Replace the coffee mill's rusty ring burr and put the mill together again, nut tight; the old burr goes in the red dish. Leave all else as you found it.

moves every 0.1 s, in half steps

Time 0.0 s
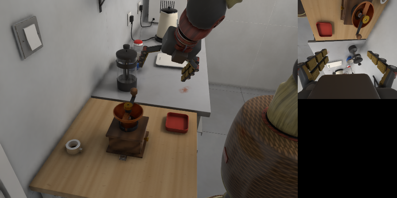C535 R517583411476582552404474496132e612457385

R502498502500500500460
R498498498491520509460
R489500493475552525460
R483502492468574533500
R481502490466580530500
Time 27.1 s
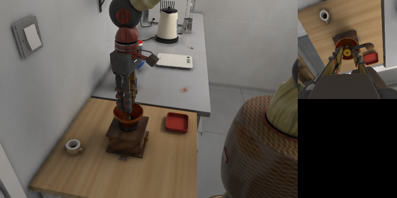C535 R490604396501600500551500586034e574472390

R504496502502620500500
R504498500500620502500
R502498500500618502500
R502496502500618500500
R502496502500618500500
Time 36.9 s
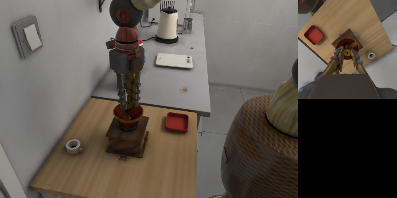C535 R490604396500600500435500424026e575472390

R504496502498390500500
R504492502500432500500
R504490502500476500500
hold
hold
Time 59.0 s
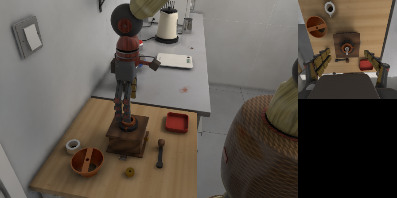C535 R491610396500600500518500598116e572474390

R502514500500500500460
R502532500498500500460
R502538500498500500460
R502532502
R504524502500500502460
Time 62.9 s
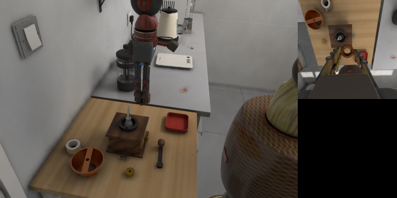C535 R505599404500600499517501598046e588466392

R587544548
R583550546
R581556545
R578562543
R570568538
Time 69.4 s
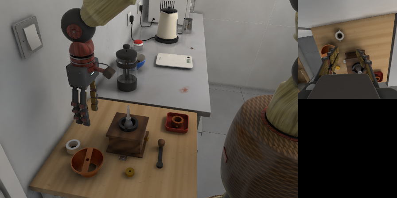C535 R457614390497600501530500596063e549489388

R432574474
R444576480
R467570488
R484554496
R496528500
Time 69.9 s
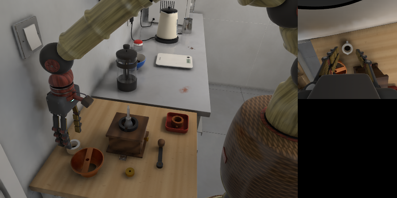C535 R444632385497600501532500595063e535506385

hold
R504498502
R504498502
hold
hold
hold
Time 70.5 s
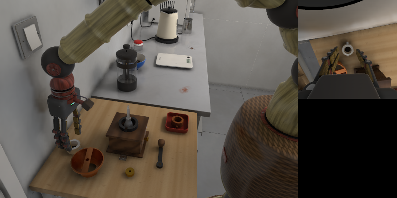C535 R443635385496600501532500595063e535506385

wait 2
R504496504
hold
R502496502
hold
R502498500
R504512502500500502500
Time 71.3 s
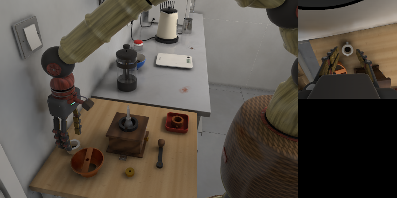C535 R443635385495600501532501595063e535506385

R506526505
R506528505
R502518502
R502508502
hold
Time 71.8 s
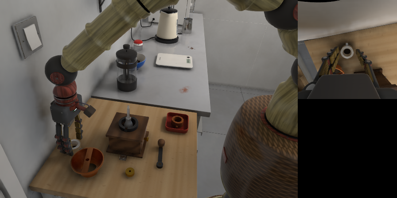C535 R444641386495600501532501595063e533509385

hold
R504494500500502500474
R502496500
hold
hold
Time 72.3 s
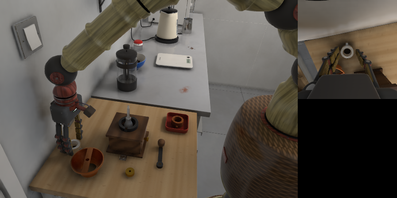C535 R444641385495600501533501595058e533509385

hold
hold
hold
hold
hold
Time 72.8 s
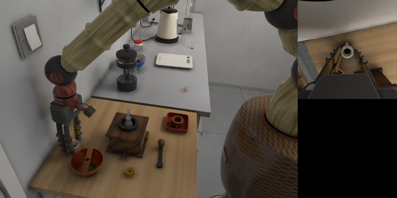C535 R444641385495600501533501595047e533509385

hold
R504494502
R504478502
R506458503498504500500
R512434503498522500500
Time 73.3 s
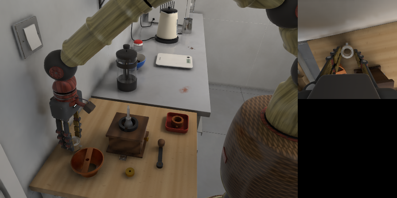C535 R444637386495600501534501594046e535507386

R523416507500542500500
R539404510500560500500
R553404514500570498500
R564410517500574498500
R570416518500574498500
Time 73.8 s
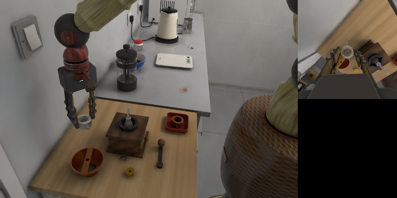C535 R457612388496600503582502556046e549489386

R578424521500574498500
R584430521500576498500
R590436522500576498500
R592444522500572498500
R588460522500552498500
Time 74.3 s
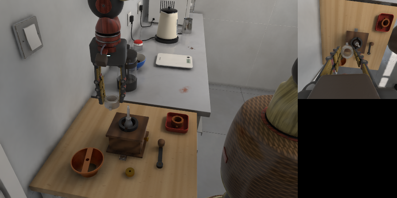C535 R480596394499600505600502492046e570474388

R576480519500530498500
R555504514500514498500
R531526510
R514550504
R504566500
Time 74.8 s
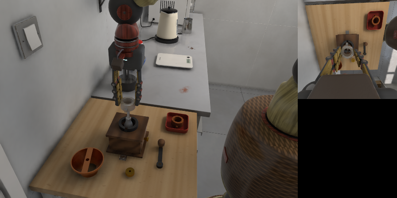C535 R490603396500600505599501483046e576471389

R504566500
R504554502
R506538503
R506524503
hold
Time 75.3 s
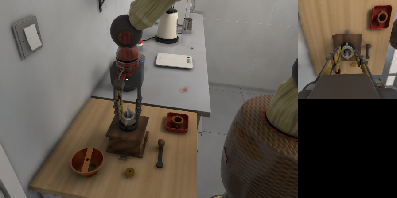C535 R490615396500600505599501483046e570476389

R502498502
hold
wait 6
R502498500500502500500
R502502498
R504504498
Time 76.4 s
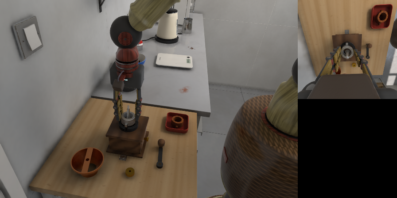C535 R490616396500600505598501482046e569477389

R504506500502500500500
R502506502
R502504502500500500500
hold
hold
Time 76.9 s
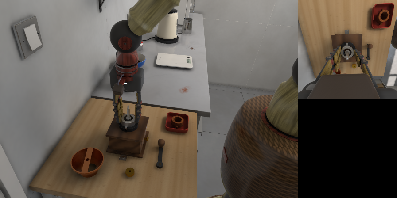C535 R490618395500600506598501482046e568478389

hold
R504500502
R502506502
R502508502
R502506500
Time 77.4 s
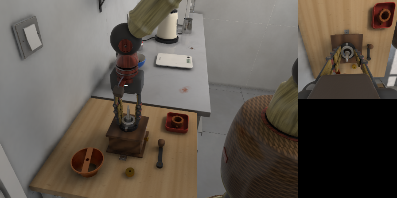C535 R490620396500600506598501482046e567478389

hold
hold
R502502502500500500511
hold
hold
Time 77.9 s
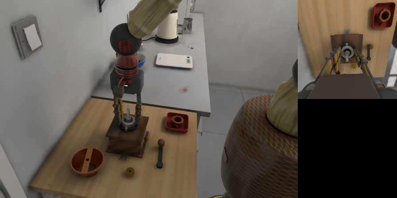C535 R490620396501600506598501482046e566479389

hold
hold
hold
hold
R504496500
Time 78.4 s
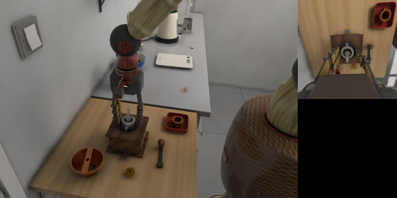C535 R490621396501600506598500482057e566479389

hold
hold
R502496502
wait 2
R502474502500500500540
R502452502500500500540
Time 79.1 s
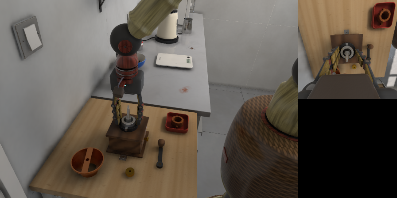C535 R491620396501600506598500482058e567478389

R502440500500500500540
R502444498500500500540
R489450489498494500540
R478462477498484500540
R466476464498454498540
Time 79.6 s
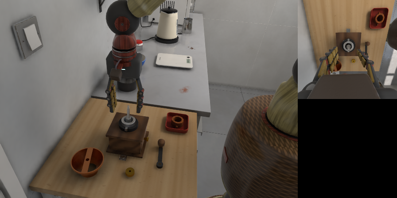C535 R488605393500600505599501488074e572473388

R457484451498424496540
R454492447498412496537
R454500447496410498500
R455508451496412498500
R457512453496412500500
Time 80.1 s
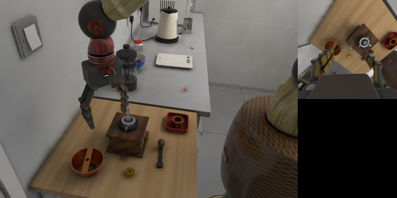C535 R475605378500600504578498562098e563478382

R461520455498418514500
R464526460499424528500
R472530467500428534500
R473534471504430539500
R476544477507432541500
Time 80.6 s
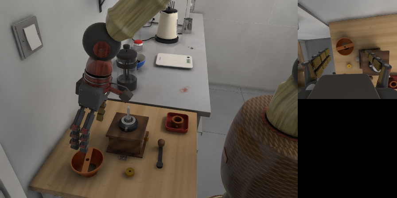C535 R464613367476597499516505599120e563481379

R482550482510440539500
R491550491507464529500
R496544498502486516500
R500524500
hold
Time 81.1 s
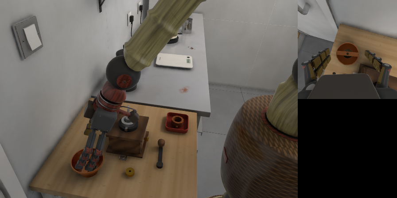C535 R461626364458590494486499599120e561485378

R506496503
hold
hold
hold
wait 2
R502518502
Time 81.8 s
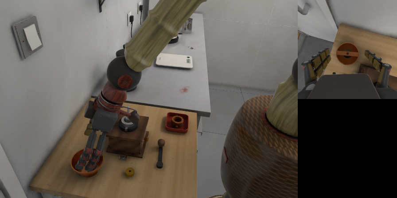C535 R461626364457590494486500599120e561485378

R502540502500502502500
R502548502
R500536500
R502524502
R504514502
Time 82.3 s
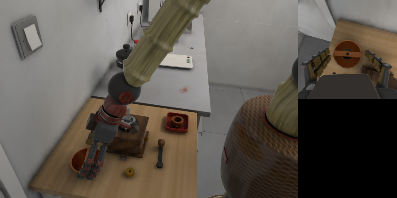C535 R461636364457590495487500599120e555491377

R504506502
hold
hold
hold
R502496500500500500469
hold
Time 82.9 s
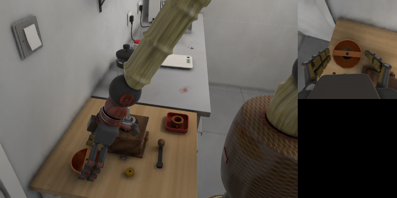C535 R461638365457590495487500599120e555492377

hold
R502496502
hold
hold
hold
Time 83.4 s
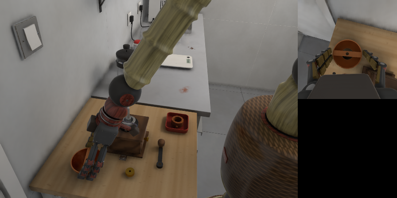C535 R461638365457590495487500599105e555492377

hold
hold
hold
hold
hold
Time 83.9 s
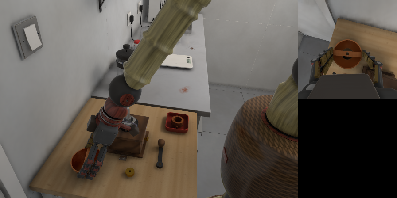C535 R461638365457590495487500599098e555492377

R504488502
R504470502
R507446507
R514424516498502500500
R527412527498504500500
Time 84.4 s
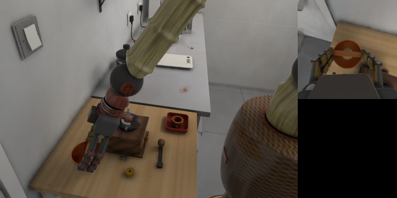C535 R463628366457590494487500599098e561486379

R534404538500506500500
R541406545500506500500
R545410549500508498500
R548414556500510498500
R552418558502510498500
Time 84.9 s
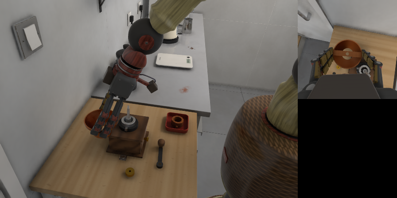C535 R474604378456590497494501600098e582471384

R556426561502512500500
R557432565500514500500
R556452561500512498500
R547478551500510498500
R532508538502508498500
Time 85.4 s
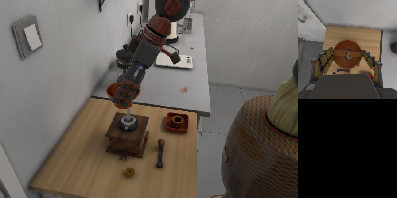C535 R488590393456590501504501600098e601464388

R519534524502506500500
R511552513
R506556505
R504546502500500500500
R504532500
